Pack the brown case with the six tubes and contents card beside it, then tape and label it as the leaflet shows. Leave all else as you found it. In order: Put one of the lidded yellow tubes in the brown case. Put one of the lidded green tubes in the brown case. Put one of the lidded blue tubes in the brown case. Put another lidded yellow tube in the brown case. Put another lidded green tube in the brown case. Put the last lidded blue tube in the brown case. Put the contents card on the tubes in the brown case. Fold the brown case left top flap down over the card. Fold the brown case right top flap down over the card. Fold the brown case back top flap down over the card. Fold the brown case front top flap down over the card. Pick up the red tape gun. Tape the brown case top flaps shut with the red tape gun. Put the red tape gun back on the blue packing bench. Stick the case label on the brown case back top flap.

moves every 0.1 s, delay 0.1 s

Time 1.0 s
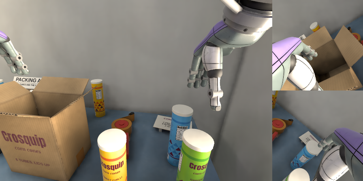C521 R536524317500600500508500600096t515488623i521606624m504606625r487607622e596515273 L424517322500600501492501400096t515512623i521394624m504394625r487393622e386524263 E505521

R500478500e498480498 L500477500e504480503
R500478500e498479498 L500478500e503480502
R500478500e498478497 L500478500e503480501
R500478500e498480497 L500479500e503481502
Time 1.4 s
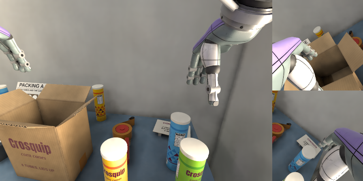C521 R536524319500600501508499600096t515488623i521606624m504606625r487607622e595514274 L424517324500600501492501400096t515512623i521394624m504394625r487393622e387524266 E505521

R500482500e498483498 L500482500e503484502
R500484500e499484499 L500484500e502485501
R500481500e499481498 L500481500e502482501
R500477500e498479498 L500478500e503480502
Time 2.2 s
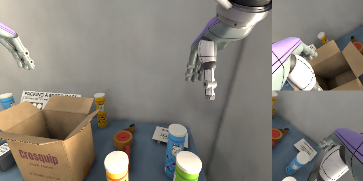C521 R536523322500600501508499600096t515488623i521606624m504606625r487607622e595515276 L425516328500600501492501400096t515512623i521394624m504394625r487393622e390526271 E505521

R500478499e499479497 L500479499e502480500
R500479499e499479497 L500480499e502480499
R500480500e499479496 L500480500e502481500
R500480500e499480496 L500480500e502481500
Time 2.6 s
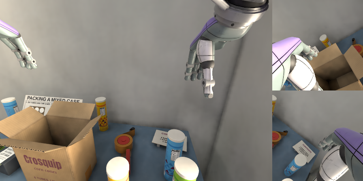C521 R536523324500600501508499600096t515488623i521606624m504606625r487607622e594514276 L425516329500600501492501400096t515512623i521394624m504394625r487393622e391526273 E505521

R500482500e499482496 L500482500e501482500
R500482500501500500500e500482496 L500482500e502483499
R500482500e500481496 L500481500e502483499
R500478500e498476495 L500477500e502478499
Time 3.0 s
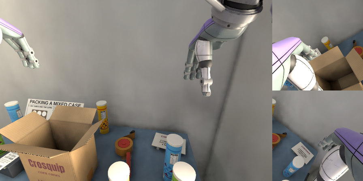C521 R536523326500600501508499600096t515488623i521606624m504606625r487607622e594514277 L425516332500600501492501400096t515512623i521394624m504394625r487393622e392526275 E505521

R500477500e498475494 L500477500e503477497
R500480500e499476493 L500481500e502479496
R500484500e500478492 L501484501e501481494
R500489501499500500500e500482492 L500489501e501485495
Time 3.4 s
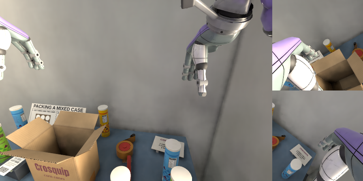C521 R537526332500600502508498600096t515488623i521606624m504606625r487607622e594517280 L426519337500600501492501400096t515512623i521394624m504394625r487393622e393530279 E505521

R500494502e499489496 L500494502e503493499
R500500502499500500500 L500500502499500500500e503500502
Le503502504
R501499500 L500499500
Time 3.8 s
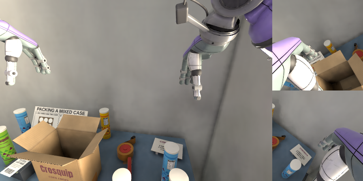C521 R537530335500600500508500600096t515488623i521606624m504606625r487607622e594519281 L426523341500600500492500400096t515512623i521394624m504394625r487393622e394533281 E505521

hold
hold
E501501
E512514
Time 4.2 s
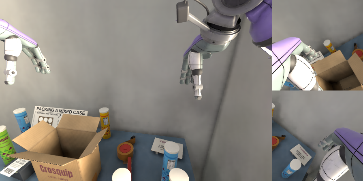C521 R537529335500600500508500600096t515488623i521606624m504606625r487607622e594518281 L426522340500600500492500400096t515512623i521394624m504394625r487393622e395532281 E505521

E533538
E554561
E561569
E548554
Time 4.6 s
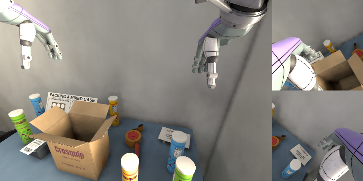C529 R551526329500600500521500598096t515488623i521606624m504606625r487607622e600515268 L442519350500600500479500402096t515512623i521394624m504394625r487393622e403529296 E512530

hold
hold
hold
hold
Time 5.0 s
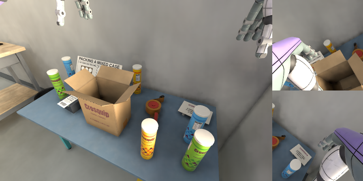C538 R564523322500600500534500594096t515488623i521606624m504606625r487607622e605512256 L458515357500600500466500406096t515512623i521394624m504394625r487393622e412526309 E520538

hold
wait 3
Li501500500m501500500r500516501
Li502500500r500543492
Li502500500m502500500r502562465
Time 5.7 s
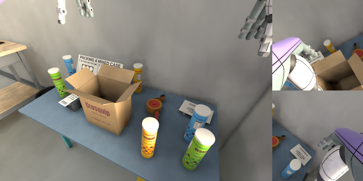C538 R564523322500600500534500594096t515488623i521606624m504606625r487607622e605512256 L458515357500600500466500406096t515512623i522395624m505394625r487425619e412526309 E520538

Lr503548448
hold
Lr501504480
Lr500501493
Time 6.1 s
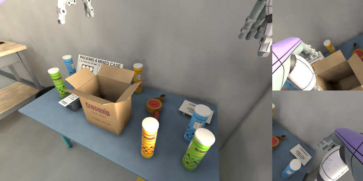C538 R564523322500600500534500594096t515488623i521606624m504606625r487607622e605512256 L458515357500600500466500406096t515512623i523394624m506394625r490460570e412526309 E520538

L501500499t500499500i501505501m500502500r500499495
L507501492501497503500t500495501i501508501m500505500e498496498
L515501483502494506500e501490499
R500500500 L524501472504491510500t500494501m500505500e500479496
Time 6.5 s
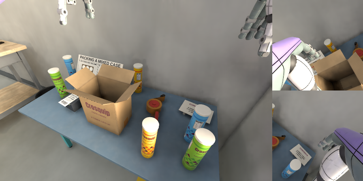C538 R564523323500600500534500594096t515488623i521606624m504606625r487607622e605512256 L462516353494600502471500404092t515508624i524402625m506398625r490459566e412524308 E520538

L531503466504489512500t500496501i500501500m500501500e501462492
Re500500500 L533506464505487514500t500489502i499504501m500504501r500500499e505452489
L532509467504487514500t500499500i500499500m500502500r500501500e514450490
L530514473504488512500e520455492
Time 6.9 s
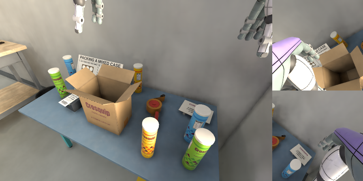C538 R564523323500600500534500594096t515488623i521606624m504606625r487607622e604512256 L474519339474596506489503401083t515501625i524404626m506402626r490460566e415507305 E520538

L528520478503490510500r500500501e524464495
L528528483500496503500e518475496
L529537487497504496500e509489498
L527545493495508492500e501505504
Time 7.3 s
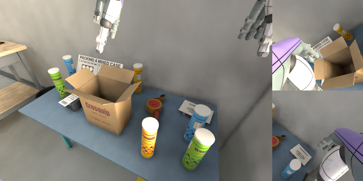C538 R564523323500600500534500594096t515488623i521606624m504606625r487607622e604512256 L484529333470595506492504400087t515504624i524402625m506402625r490460566e422496303 E520538

L525549499495509491500
L524550503495509491500
L524551504495509491500
L524551503496508492500
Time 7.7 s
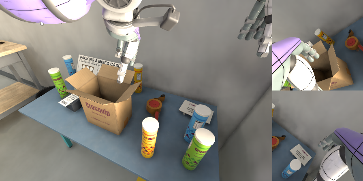C538 R564523323500600500534500594096t515488623i521606624m504606625r487607622e605512256 L497553333483599501479497402087t515504624i524402625m506402625r490460566e423504309 E520538

L525551503496507493500
L525550502497507493500
L526552501497507493500
L526549500497506494500
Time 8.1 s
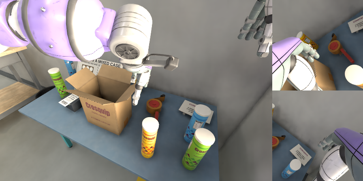C538 R564523323500600500534500594096t515488623i521606624m504606625r487607622e605512256 L506572333491600498470495405087t515504624i524402625m506402625r490460566e427516314 E520538

L525546501497506494500
L520537501498505495500e510520507
L514527501499504496500e507513504
L509516500
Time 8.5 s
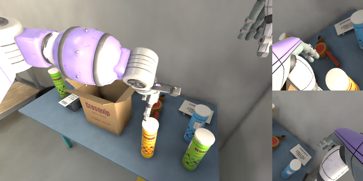C538 R564523323500600500534500594096t515488623i521606624m504606625r487607622e605512256 L515587333496600495463494407087t515504624i524402625m506402625r490460566e432524318 E520538

hold
hold
hold
L499509501
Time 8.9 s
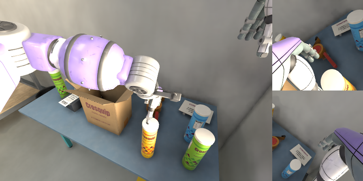C538 R564523323500600500534500594096t515488623i521606624m504606625r487607622e605512256 L516589333497600495462494407087t515504624i524402625m506402625r490460566e433526318 E520538

L499519502
L499526503499500500500
L500526503
L499526502
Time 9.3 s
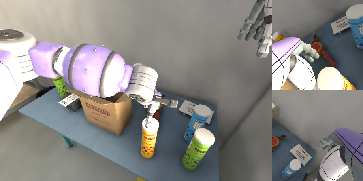C538 R564523323500600500534500594096t515488623i521606624m504606625r487607622e605512256 L516600334497600494462493408087t515504624i524402625m506402625r490460566e433531319 E520538

L500524501
L500522501e503510501
L500520501e503508501
L500518500
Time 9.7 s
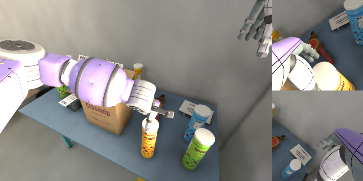C538 R564523323500600500534500594096t515488623i521606624m504606625r487607622e605512256 L515608335497600494462493408087t515504624i524402625m506402625r490460566e435536319 E520538

L500516500
L500510500
hold
L500500500
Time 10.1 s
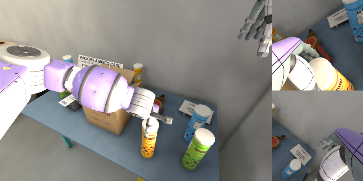C538 R564523323500600500534500594096t515488623i521606624m504606625r487607622e605512256 L515612335497600494462494408087t515504624i524402625m506402625r490460566e435538319 E520538

hold
Lt500497500i500503500m500503500
Lt500495500i500505500m500505500
Li500505500m500505500
Lt500495500i500505500m500505500
Lt500495500i500505500m500505500
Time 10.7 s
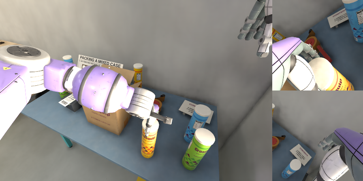C538 R564523323500600500534500594096t515488623i521606624m504606625r487607622e605512256 L515612335497600494462494408075t515498624i524409625m506408625r490460566e435538319 E520538

Li500505500m500505500
Lt500496500i500505500m500505500
Lt500496500i500505500m500505500
Lt500496500i500505500m500505500
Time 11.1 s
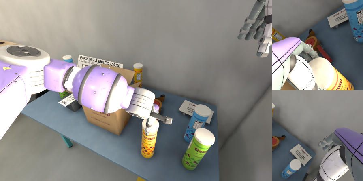C538 R564523323500600500534500594096t515488623i521606624m504606625r487607622e605512256 L515612335497600494462494408066t515494624i524414625m506414625r490460566e435538319 E520538

Lt500501500i499500500m500505500
Lt500497500i500501500m500501500
Lt500491500i500503500m500502500r500500498
Lt500485500i500506500m500504499r500500497
Li499507500m500506499
L500498500t501486500i499508500m500507499r500500497
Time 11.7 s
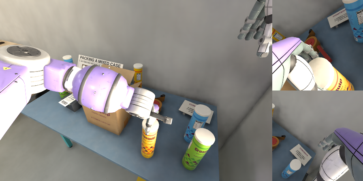C538 R564523323500600500534500594096t515488623i521606624m504606625r487607622e605512256 L515612335497600494462494408062t515492625i524415625m506415625r490460564e435538319 E520538

L500488500t501487499r500500497
L500474500
L500459500r500500497e495476499
L500448500e495470498
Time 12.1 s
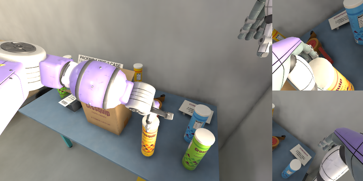C538 R564523323500600500534500594096t515488623i521606624m504606625r487607622e605512256 L515602334498600494462494408062t515493624i524415625m506415625r490459561e434533319 E520538

L500443500e494469496
L500440500r500499497e495468494
L501442500500500500500e496470494
L501442500e498473494
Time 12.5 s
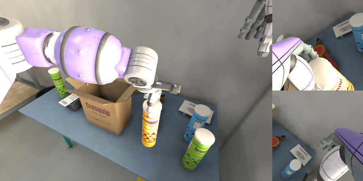C538 R564523323500600500534500594096t515488623i521606624m504606625r487607622e605512256 L516576335498600494463494407062t515493624i524415625m506415625r490459557e431520317 E520538

L500442500r500499499e499473493
L499440502e500473492
L496443504e498477492
L493442508500498500500e498478492
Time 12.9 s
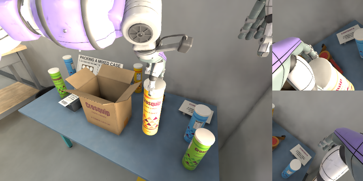C538 R564523323500600500534500594096t515488623i521606624m504606625r487607622e604512256 L515554335498600495463494407062t515493624i524415625m506415625r490458556e430510314 E520538

L489446513500493500500e500477490
L486447518500489500500
L481452522500488501500
L477453527500487500500
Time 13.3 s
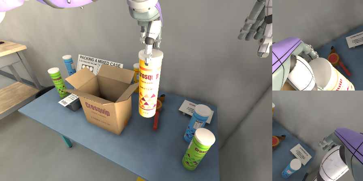C538 R564522322500600500534500594096t515488623i521606624m504606625r487607622e604512256 L508530343499600494477494403062t515493624i524415625m506415625r490458556e430501310 E520538

L474466530500486500500
L471477533501484500500
L469489536501482501500e498496497
L469499536500481501500e498500499
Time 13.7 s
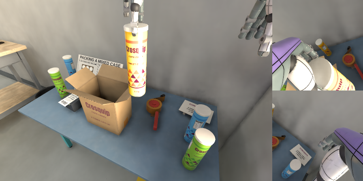C538 R564523322500600500534500594096t515488623i521606624m504606625r487607622e604512256 L497522355500600494497494400062t515493624i524415625m506415625r490458556e430498308 E520538

L467506538500480501500e498504501
L466512539501480500500e500506504
L465514540501480500500e501506504
L464514540501480500500
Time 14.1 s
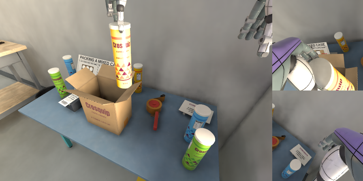C538 R564523323500600500534500594096t515488623i521606624m504606625r487607622e605512256 L483526371502600493525493403062t515493624i524415625m506415625r490458556e430501309 E520538

L465513540501480500500
L467514539501480501500
L467514540501480501500
L468513538501481501500
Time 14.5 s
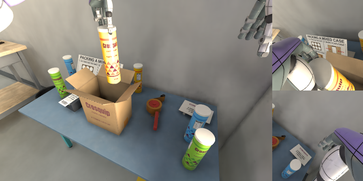C538 R564523323500600500534500594096t515488623i521606624m504606625r487607622e605512256 L469531388503600494552493415062t515493624i524415625m506415625r490458556e435504313 E520538

L474510530501485500500
L482507521501490500500
L491503511501495501500
hold
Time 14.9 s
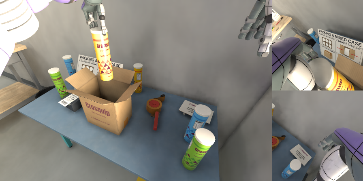C538 R564523323500600500534500594096t515488623i521606624m504606625r487607622e605512256 L460535397504600495565494424062t515493624i524415625m506415625r490458556e443507315 E520538

hold
hold
L499510500
L499520500e489507501
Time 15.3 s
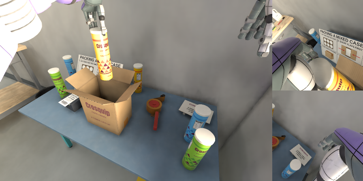C538 R564523323500600500534500594096t515488623i521606624m504606625r487607622e604512256 L460536397503600496565495424062t515493624i524415625m506415625r490458556e442507316 E520538

L499528500e487509501
L499528500e489509502
L500529500
L500531500
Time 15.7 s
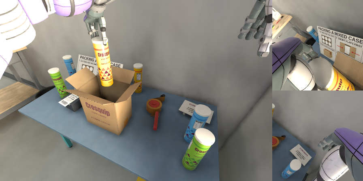C538 R564523323500600500534500594096t515488623i521606624m504606625r487607622e605512256 L460548398503600496565495424062t515493624i524415625m506415625r490458556e437512316 E520538

L501535501
L501540501
L502548501
L502554502e497521504
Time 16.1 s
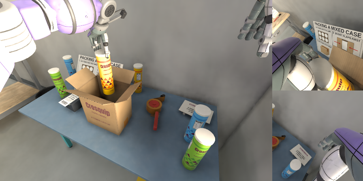C538 R564523323500600500534500594096t515488623i521606624m504606625r487607622e605512256 L461565398503600496565495424062t515493624i524415625m506415625r490458556e434519317 E520538

L503556502501500501500e500522504
L503556502e503523504
L502554502e505523504
L502552502e508523504
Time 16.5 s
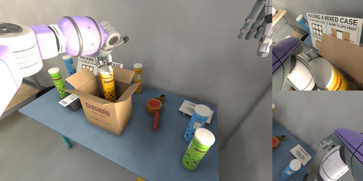C538 R564523323500600500534500594096t515488623i521606624m504606625r487607622e605512256 L462591399502600496565496424062t515493624i524415625m506415625r490458556e435529319 E520538

L502544501
L502532501501500500500
L500524500
L500521500
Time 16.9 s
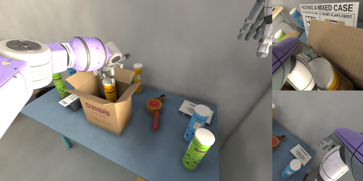C538 R564523323500600500534500594096t515488623i521606624m504606625r487607622e605512256 L462604400502600497565496424062t515493624i524415625m506415625r490458556e437536320 E520538

L500520500
L500517500
L500510500
hold
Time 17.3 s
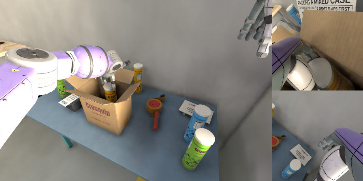C538 R564523323500600500534500594096t515488623i521606624m504606625r487607622e605512256 L462611400502600497565496424062t515493624i524415625m506415625r490458556e439540320 E520538

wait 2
L500500500t501493500i500504500m500503500
Lt501500500i500501500m500501500
Lt500501500i500499500m500499500
Lt500501500i500498500m500498500
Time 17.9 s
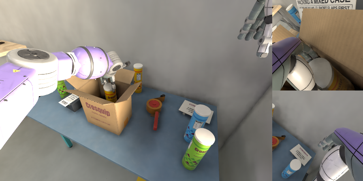C538 R564523323500600500534500594096t515488623i521606624m504606625r487607622e605512256 L462611400502600497565496424067t515495624i524413626m506413625r490458556e439540320 E520538

Lt499501500i500497500m500497500
Lt500502500i500497500m500497500
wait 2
L500494500
L500482500
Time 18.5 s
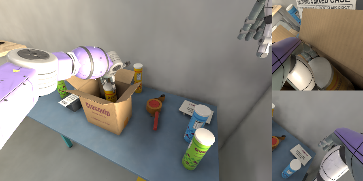C538 R564523323500600500534500594096t515488623i521606624m504606625r487607622e605512256 L462609400502600497565496424070t515496624i524411625m506411625r490458556e439540320 E520538

L500467500
L500456500m500499500e493476499
L501449499r500501504e495472499
L504447497r500501505
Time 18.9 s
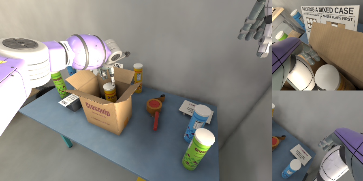C538 R564523323500600500534500594096t515488623i521606624m504606625r487607622e605512256 L462594399502600497565496424071t515497624i524411625m506411625r490458557e436531319 E520538

L509453493500503501500r500501505
L515469488499507501500t500499500r500501505
L524482482499513500500r500501505
L531493477499517500500
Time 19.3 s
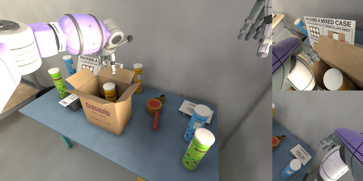C538 R564523323500600500534500594096t515488623i521606624m504606625r487607622e605512256 L469579395501600497557497418071t515496624i524411625m506410625r490460564e433524318 E520538

L535500474499519500500e491494496
L537502472500519500500e495495498
L537504471499519500500e498497499
L538504472499519499500e501498500
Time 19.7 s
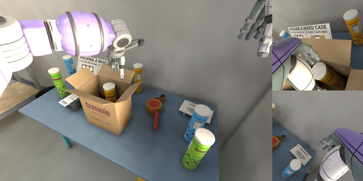C538 R564523323500600500534500594096t515488623i521606624m504606625r487607622e604512256 L484579383500600496533497406070t516496624i524411625m506410625r490460566e430522317 E520538

L538504472499520499500
L538504471499520500500
L538504471499519500500
L539505471499519499500
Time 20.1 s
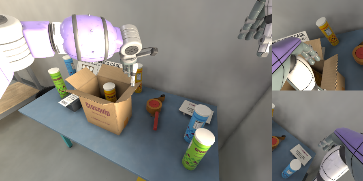C538 R564523323500600500534500594096t515488623i521606624m504606625r487607622e605512256 L501581370498600496502496400070t516496624i524411625m506410625r490460566e432522318 E520538

L539505471499520499500e511499503
L538504470499520500500e513497503
L538504471500519500500e514498503
L538504471500519500500
